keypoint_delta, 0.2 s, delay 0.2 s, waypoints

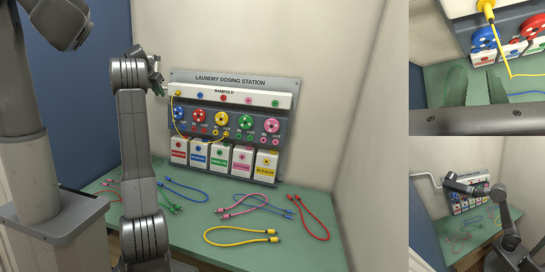R -211 203 1132, 31 79 54, 87 0 -50, 25. Base. Camera 663, 1 35 94, 100 -4 0

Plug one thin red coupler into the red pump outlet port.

R446579443535502483521502465 B501500500
